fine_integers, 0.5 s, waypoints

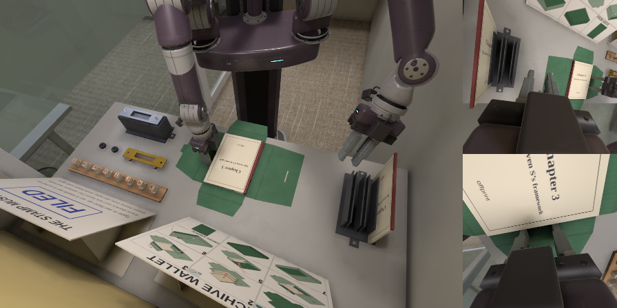R 410 -170 14, 1 4 -100, 94 -33 -1, 50. L 549 217 195, 35 -39 -85, -31 -91 28, 24. Base. Camera 873 -5 722, -54 -11 -83, -3 99 -11
40997,-16995,1432,-25374,-18002,-494,4975,54938,21687,19508,27035,-3557,5861,2427,0,0,0

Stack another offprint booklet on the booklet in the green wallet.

41015,-16981,1421,-25370,-18004,-491,4975,59377,31782,19377,29436,-4973,6855,2427,-5,0,0
